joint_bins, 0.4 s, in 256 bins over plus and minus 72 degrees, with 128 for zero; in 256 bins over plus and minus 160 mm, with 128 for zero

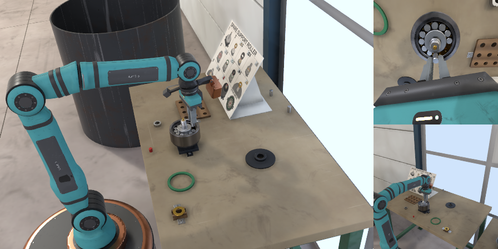R joints -4 -11 109 0 82 -7, 542 33 124, 0 0 -100, -19 98 0, 14. Base. Camera 344 -1288 1063, 11 80 -59, 98 -20 -10

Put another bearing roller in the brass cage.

128 128 130 128 126 128 1 128 128 128
